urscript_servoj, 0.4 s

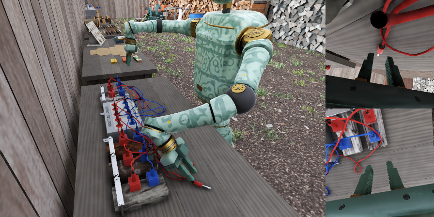R joints 89 63 -81 106 113 -105 77, 488 -332 212, 18 -1 -98, -1 -100 1, 28. L joints 68 44 -84 65 118 -143 35, 426 461 46, -49 48 -73, -69 -72 0, 25. Torso joints 383. Base. Camera 671 848 578, -29 -81 -51, -94 33 0
servoj([1.5468, 1.0908, -1.4169, 1.8519, 1.9789, -1.8286, 1.3435]) # right
rq_move(189) # right
servoj([1.1805, 0.7709, -1.4724, 1.1417, 2.0541, -2.4900, 0.6041]) # left
rq_move(196) # left
set_torso([0.383])
set_base([0.000, 0.000, 0.0000])

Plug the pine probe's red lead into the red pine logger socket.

servoj([1.0952, 0.7813, -1.4310, 1.1192, 1.9152, -2.3777, 0.4985]) # left
set_base([0.000, 0.000, -0.0002])
